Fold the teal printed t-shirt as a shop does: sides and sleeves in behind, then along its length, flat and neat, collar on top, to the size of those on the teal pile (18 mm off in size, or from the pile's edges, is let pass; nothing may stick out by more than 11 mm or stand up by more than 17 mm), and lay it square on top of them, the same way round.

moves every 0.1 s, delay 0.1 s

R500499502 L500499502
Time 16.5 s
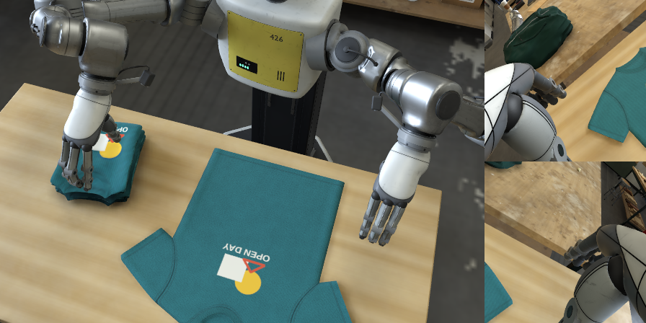C554 R429702396500600500457500410104t509490633i525612635m507613635r489613631e395685486 L563709372500600500543500590103t509510633i525388635m507387635r489387631e637712427

R502499503500501500500t501503501i500497501m500496500r500496500 L497499501t501496501i500504501m500504500r500504500
R505499506t501507501i500493501m500493500r500493500 L492499500500502500500t501493501i500507501m500507500r500507500
R508499509500503500500t502510500i500490500m500490500r500490500 L486499499500503500500t501491500i500509500m500510500r500510500
R511499511500504500500t502510500i500490499m500490500r500490500 L481499498499504500500t502490500i500509500m500510500r500510500
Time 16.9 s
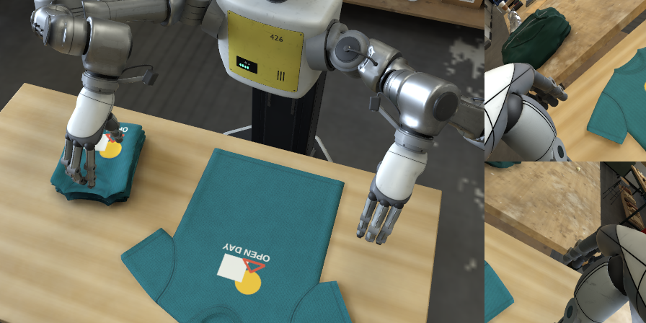C554 R431702398500600500455500411091t510498634i525604636m506605635r489606631e395685486 L560709372500600501545499589091t510502634i525396636m506395635r489394631e634712425

R516500514500505500500t501509500i500491499m500490500r500490500 L476499497499506500500t502490500i500510500m500511500r500510500
R519501518500507500500t501509500i500491500m500490500r500490500 L471500496500507500500t502490500i500510500m500511500r500510500
R523501521500508500500t502510500i500491500m500489500r500490500e506490499 L466501495500508500500t502490500i500510500m500511500r500511500
R527502523500509500500t502510500m500489500r500490500e509481501 L460501494500509500500t502490500i500509500m500506500r500510500
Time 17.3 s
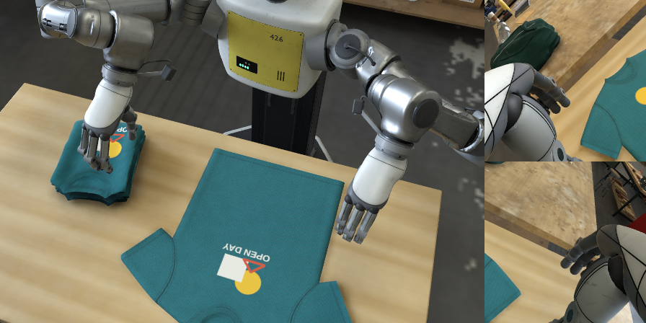C554 R440703404500600500446499416066t512510634i525592635m506592635r489592631e397682486 L548709369500600501554499584064t512490634i525409636m506409635r489408631e625714417

R529503525500511500500t501503500i500495500m500495500r500495500e512474503 L457502494499510501500t501497500i500504500m500505500r500505500
R530504525501511499500t501503500i500495500m500497500r500496500e515472503 L457503494499511501500t500497500i500504500m500504500r500503500
R530505525501511499500t500499500i500499500e518472502 L458505494499512501500t500497500m500502500
R529507525501511500500t501511499i500494500m500496499e520472502 L457506494499512500500t501483498i499510499m500504499
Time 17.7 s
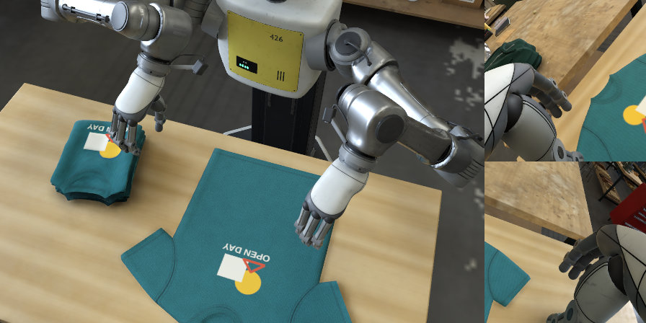C554 R453705415500600499433500426055t513515634i525586635m506585635r489585631e403669488 L530711365500600501567499574053t513484634i525415636m506414635r489414631e610716408

R528508525501512500500t500501500i500499500m500499500e522472501 L457507494500512500500t500499500i500501500m500501500
R528509525500512500500t500504500i500497500m500499500e525472501 L458508494500512501500
R529511524500512500500t500497500i500501500m500501500e528473500 L458510493499512501500
R529513524501513499500m500501500e531474499 L459511493499513501500
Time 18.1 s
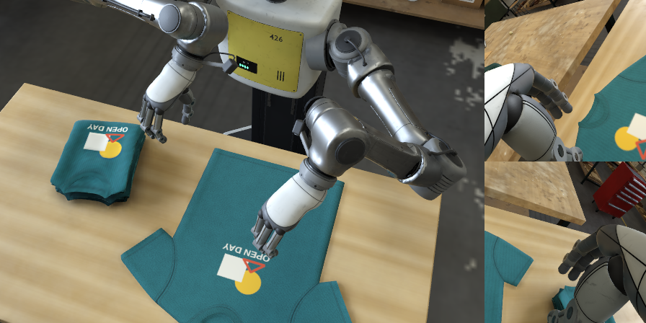C554 R465710425499600499421499439049t513519634i525583635m506584635r489585631e413657489 L511715362501600501579499561050t513482634i525416636m506416635r489414631e595719403

R528514524501513499500e532476498 L459513494499513501500
R527516523501514500500e532482495 L459514494499514501500
R526518523500514500500e534485493 L460516494499514501500
R526520522500515500500e532491490 L462518494499515500500
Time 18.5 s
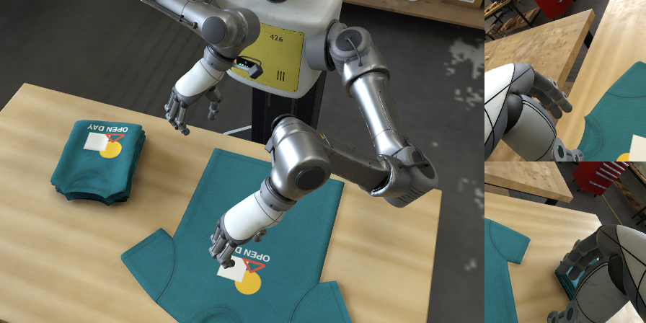C554 R477717435500600499410499457051t513517634i525584635m506585635r489585631e428647488 L494722359501600501590499543050t513483634i525416636m506416635r489414631e580721400

R525521521501515499500e529499485 L465518494499515501500
R523522519501515499500 L467520495500515501500
R520523517501515500500 L470521495500515501500
R519525516501515500500 L472522496499515501500
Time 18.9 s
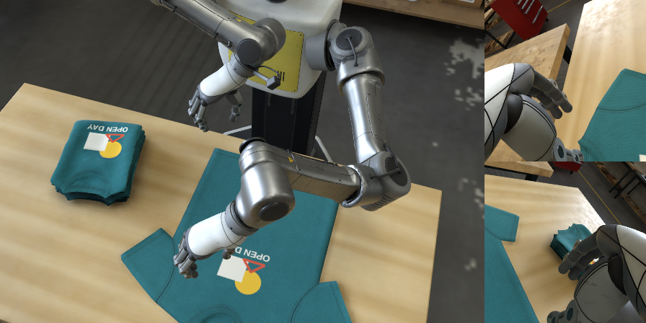C554 R487727443499600500402499479051t513517634i525584635m506585635r489585631e440647482 L479730356501600501598499521050t513483634i525416636m506416635r489414631e567723399

R517526515500514499500 L475522497499515501500
R515526514500514499500 L478523498499514500500
R512527512500515499500 L481523498499514500500
R510527510501515500500e516515484 L484524498499515501500
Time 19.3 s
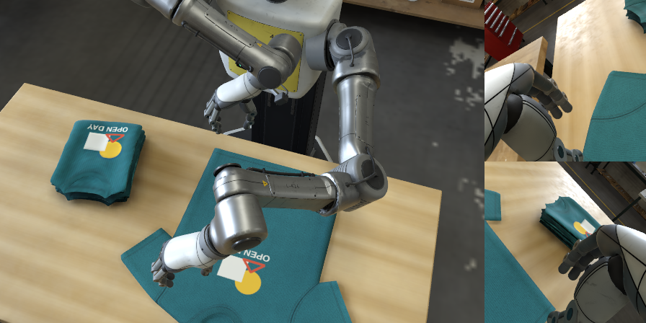C554 R494739448500600499400500501051t513517634i525584635m506585635r489585631e449653474 L469741354501600500600499499050t513483634i525416636m506416635r489414631e556725400

R508528508501515500500 L487525498500515501500
R507528507500515499500 L490525500500515500500
R504529505500514499500 L493526501499514500500
R502530503500513500500 L496528501499513500500
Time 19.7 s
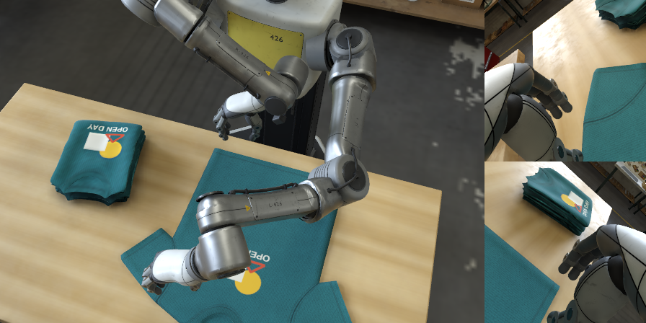C554 R497752451500600500403500523051t513517634i525584635m506585635r489585631e454660468 L465752353500600500597500477050t513483634i525416636m506416635r489414631e548727401

R501532502500509500500 L499530501500509500500
R501532502 L499530502
R500529502e505517489 L500528502
R500524502e501518490 L500524502
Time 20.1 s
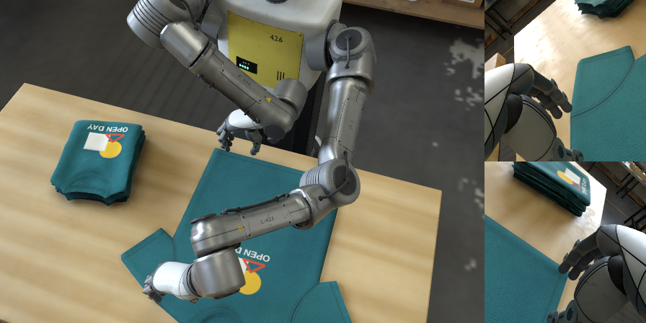C554 R497766451500600500405500531051t513517634i525584635m506585635r489585631e457668462 L465766353500600501595500469050t513483634i525416636m506416635r489414631e547733402

R499518501e497519490 L500518502499500500500
R499513501 L499514502
R500507501 L499507501
R500503502
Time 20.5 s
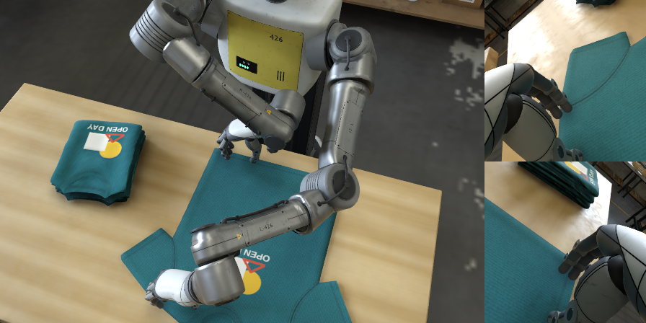C554 R497772451500600500405500531051t513517634i525584635m506585635r489585631e457674459 L464772353500600500595500469050t513483634i525416636m506416635r489414631e547737403

L501499502
hold
hold
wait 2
R499498502 L499497503
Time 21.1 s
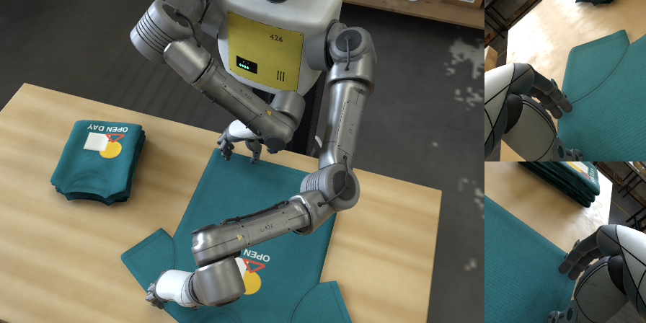C554 R497772451500600500405500531051t513517634i525584635m506585635r489585631e457674459 L465772353500600500595500469050t513483634i525416636m506416635r489414631e547737403

hold
hold
hold
L501500502
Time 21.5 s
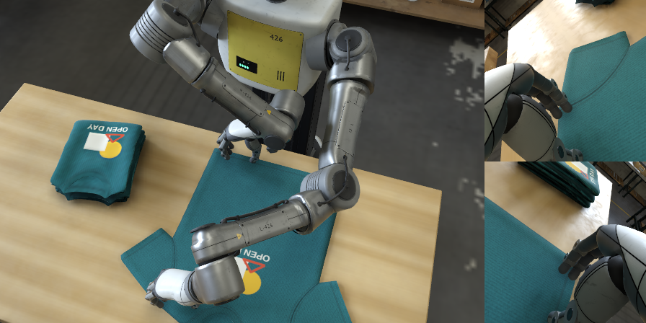C554 R497772451500600500405500531051t513517634i525584635m506585635r489585631e456673459 L464772353500600500595500469050t513483634i525416636m506416635r489414631e547737403

R500501501 L501502501
R500503501 L500504501
R500504500 L500505501
R499504500 L500506501
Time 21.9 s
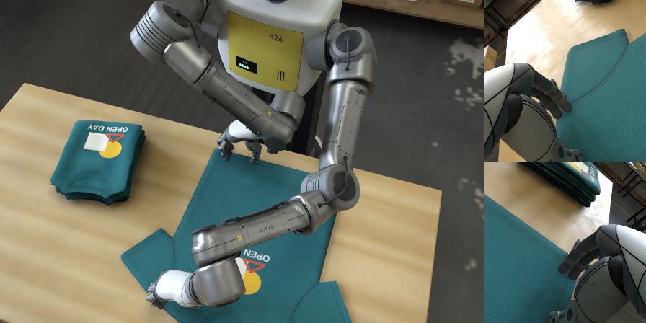C554 R497773451500600500405500531051t513517634i525584635m506585635r489585631e457674459 L465774353500600500595500469050t513483634i525416636m506416635r489414631e547738403

R500504501 L500505501
R500504501 L500505501
R500503501 L501504501
R499502501 L501505501500500499500
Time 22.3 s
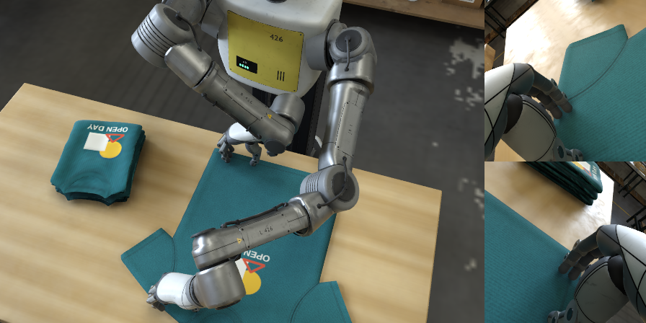C554 R497775451500600500405500531051t513517634i525584635m506585635r489585631e457676458 L465775353499600500595501469050t513483634i525416636m506416635r489414631e547739403

R499502501 L500504501i500499499
R499503501
Ri500501500
R500502501 L501503501
Rt500501501
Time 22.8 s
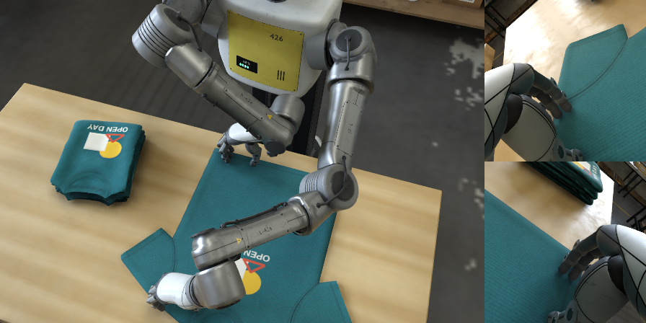C554 R497775451500600500405500531051t513517634i525584635m506585635r489585631e457676458 L465776353500600500595500469051t513483634i525415635m506415635r489414631e547739403

Rm500501501 Lt500501500i500499501
Lm500499501
hold
Ri500501501
R499502501 L500504501
hold
Rt500500499
hold
Ri500502500
Rt500502500i500498500m500498500r500498500 Lt500499500i500502500m500502500r500502500
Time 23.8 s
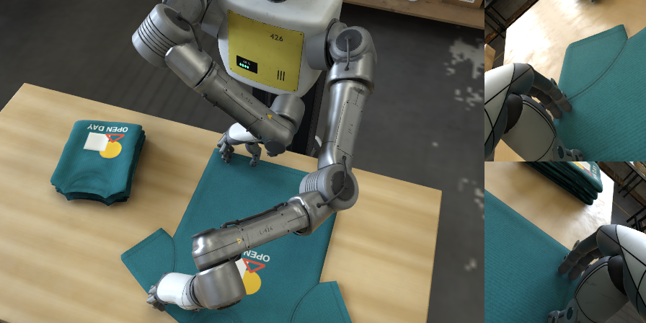C554 R497775451500600500405500531051t513517634i525584636m506585635r489585631e457676458 L465776353499600500595501469051t513483634i525416635m506415635r489414631e547739403

Rt501505500i500494499m500495500r500495500 Lt501495500i500505500m500505500r500505500
Ri500494500r500495500 Lr500505500
Rt501504500i500495500m500495500r500495500 L501503501i500505500m500505500r500505500
Rt501504500i500495500m500495500r500495500 Lt501496500i500505500m500505500r500505500
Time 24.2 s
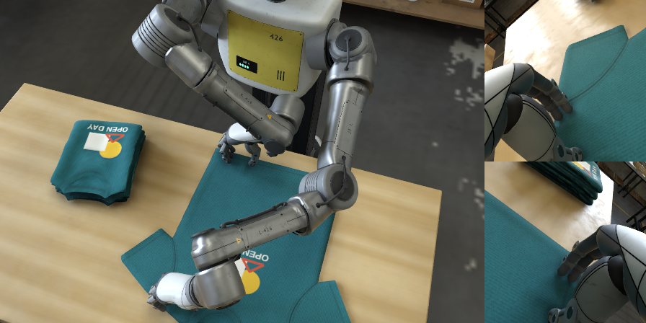C554 R497775451499600500405499531043t514521634i525580636m506580635r489579631e457676458 L464776353500600500595500469043t514480634i525419635m506420635r489420631e546739403

Ri500494500m500495500r500495500 Lt501496500i500505500m500505500r500505500
Rt501504500i500494500m500495500r500495500 Li500505500m500505500r500505500
Ri500494500m500495500r500495500 L501504501t501496500i500505500m500505500r500505500
Rt501504500i500494500m500495500r500495500 Lt501496500i500505500m500505500r500505500
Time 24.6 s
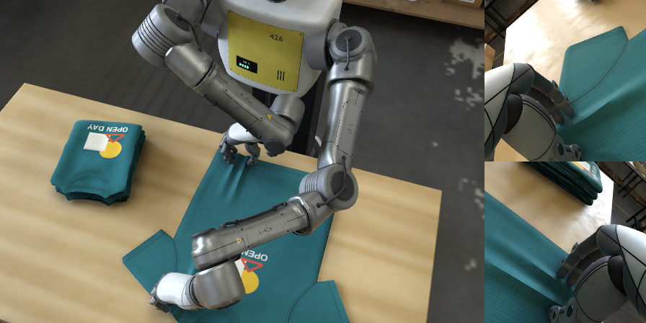C554 R497775451499600500405499531034t514524634i525574636m506573635r489573631e457676458 L465776353500600500595500469035t514477634i525424635m506426635r489427631e546739403

Rt501504500i500494500m500495500r500495500 Lt501496500i500505500m500505500r500505500
Rt501504500i500494500m500495500r500495500 L501503501t501495500i500505500m500505500r500505500
Rt501504500i500494499m500495500r500495500 Lt501495500i500505500m500505500r500505500
Rt501504500i500493499m500495500r500495500 L501504501t501495500i500505500m500505500r500505500
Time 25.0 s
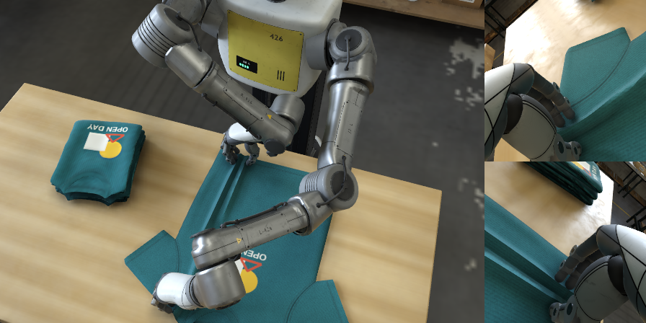C554 R497775451500600500405500531023t515527634i525567636m507567635r489566631e457676458 L465775353500600500595500469025t515473634i525430635m507432635r489433631e547738403

Rt501505500i500494500m500495500r500495500 Lt501495500i500505500m500505500r500505500
Rt501505500m500495500r500495500 Lt501495500i500505500m500505500r500505500
Rt501505500i500495500m500495500r500495500 L500503501t501494500i500505500m500505500r500505500
Rt501505500i500494500m500495500r500494500 Lt501494500i500505500m500505500r500505500
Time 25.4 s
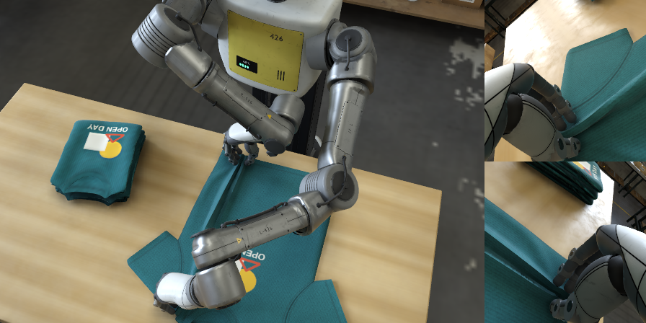C554 R497775451500600500405500531013t515532634i525561636m507561635r489560632e457676458 L465775352500600500595500469015t515468635i525436635m507438635r489439631e546738403

Rt501505500i500494500m500495500r500494500 L500504501t501494500i500505500m500505500r500505500
Rt501506500i500494500m500495500r500494500 Lt501494500i500505500m500505500r500505500
Rt501506500i500493499m500495500r500495500 Lt501493500i500505500m500505500r500506500
Rt501506500m500494500 Lt501492500i500506500m500505500
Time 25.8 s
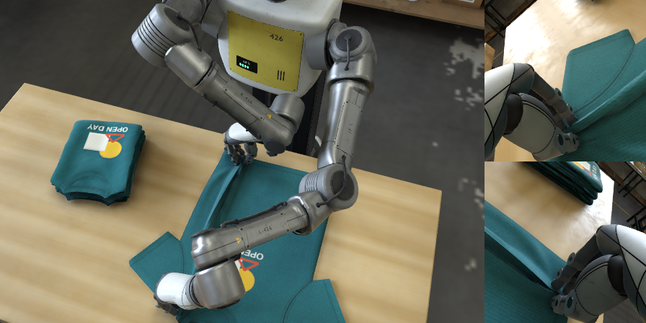C554 R497775451500600500405500531003t516536635i526555636m507555636r489553632e457676458 L465775352500600500595500469005t516464635i525442636m507443636r489446632e546738403

Rt501503499i499498499m500497499 L500504502t501497499i500506499m500506499
Rt502520494i497491496m499494497 L500504502t501493498i499503499m500502499
Rt504535485i495483492m499490494 Lt503476492i497510496m499507497
Rt506544478i493479489m499487493 Lt505461484i495517492m499510494
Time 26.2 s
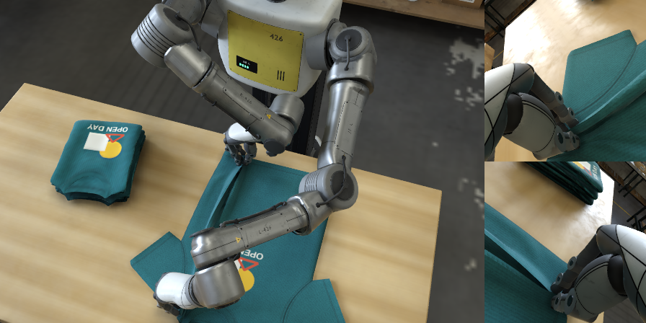C554 R497775451500600500405500531000t516537635i524551634m507554635r489551632e457676458 L465775352501600500595499469001t516463635i525445636m507445636r489449632e546738403

R500502501t506543478 L500503501t507454477i495523489m499514493
Rt506542478 Lt506455477
Rt506542479i493479489 Lt506456477i492521489
Rt506541479r500501500 L500503502t506458478m503510494
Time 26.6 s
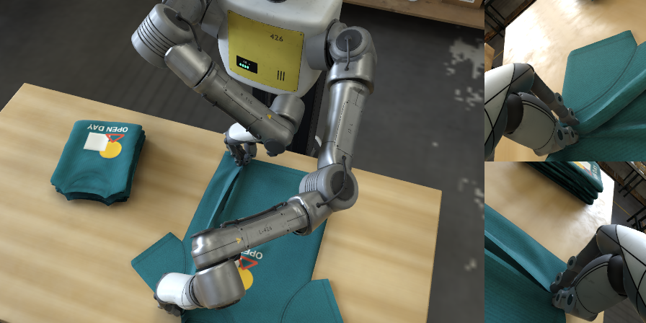C554 R497775451500600500405500531000t517539634i525551635m503551635r489550631e457676458 L465775352500600500595500469000t517458635i526445636m502448635r489451631e546738403

Rt506542479 L500504502t506458478i494524488
R499503501t506541478 Lt506459478
Rt506541478 Lt506459478i493524488m503511494
R499502501t506541478 Lt506459478
Rt506541478 Lt506459477
Rt506541478 Lt506458478m498513493
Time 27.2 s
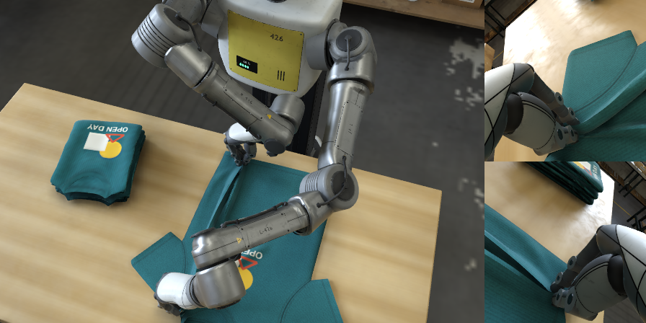C554 R497775451500600500405500531000t517539634i525551635m503551635r489550631e457676458 L465775353500600500595500469000t517458635i526445636m508446636r489449631e547738403

Rt506541478 Lt506458478
Rt506541478 Lt506458478
R499503501t506541478 Lt506458478
Rt506541478 Lt506458478
Rt506541478 Lt506458478
Rt506541478 Lt506458478
R500502501t506541478 Lt506458478i493525488
Rt506541478 Lt506458478
Rt506541478 Lt506458477
R499503501t506541478i493478488 Lt506458477
Rt506541478 Lt506458477
Rt506541479 Lt506458477
Rt505541479 Lt506458477
Rt505541479 Lt506458477
Rt505541479 Lt506458477
Rt505541479 Lt506458477
R499502501t505541479 L500503501t506458477
R499498501t505541479e500499499 L500500501t506458477e497497501
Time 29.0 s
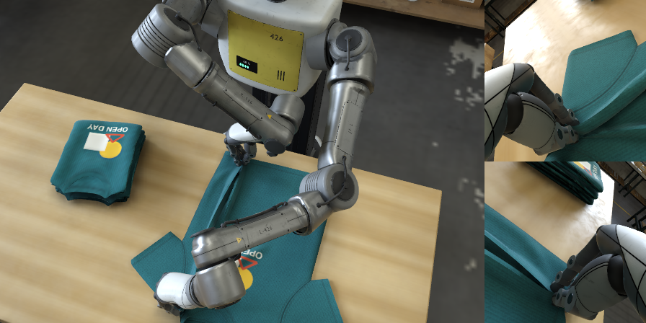C554 R497775451500600500405500531000t517540634i525552635m503551635r489550631e457676458 L465775353500600500595500469000t517458635i525445636m508446636r489449631e547738403

R499492501t505541479e500493499 L500493501t506458477e497491501
R500485502t505540479e500486499 L500485501t506458477e497484501
R500478502t505539479e499481500 L500477502t506458477e497478500
R500474502t505539479m502489494e498479501 L500472503t506458477e497476500
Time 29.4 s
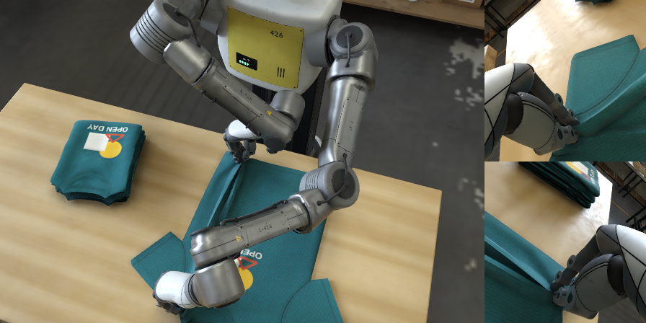C554 R497769451500600500405500531000t517542634i526553635m503551635r489550631e457670458 L465770352500600500595500469000t517458635i525445636m508446636r489449631e547733403

R500476502t505539479e498481500 L500475502t506458477e496478501
R500479501t505539479e498482499 L500479501t506458477e495479501
R499482501t505540479m498487493e499483498 L500482501t506458477e496480501
R499481501t505540479e499482499 L500480502t506458477e496479501
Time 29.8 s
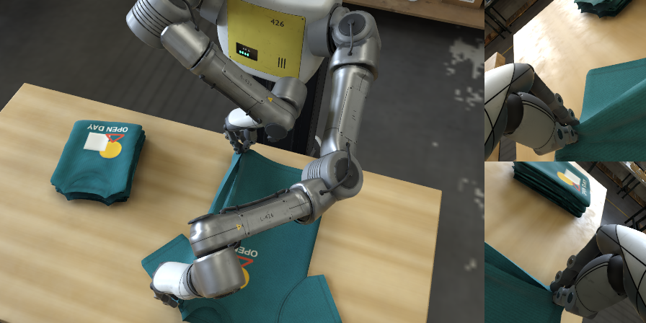C554 R497760451500600500405500531000t517542634i526553635m507552635r489551631e457661459 L465760352500600500595500469000t517458635i525445636m508446636r489449631e547724403

R500479502t505540479e499481499 L500479502t506458477e496479501
R500479502t505540479e499481499 L500478502t506458477e496478501
R500478502t505539479e499481499 L500477502t506458477e496477501
R499478501t505539479e498480499 L499477502t506458477e496476501
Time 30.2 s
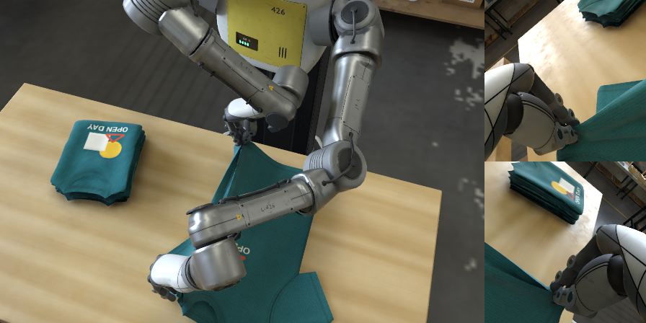C554 R497751451500600500405500531000t517542634i526553635m507553636r489551631e457652458 L465751352500600500595500469000t517458635i525445636m508446636r489449631e547715403

R499477501t505540479e498480500 L499477502t506458477e496476501
R500479501t505540479e499482499 L500479502t506458477e496478501
R500480502t505540479e499482499 L500479502t506458477e496479501
R500483502t505540479e500483498 L500482502t506458477e495480501
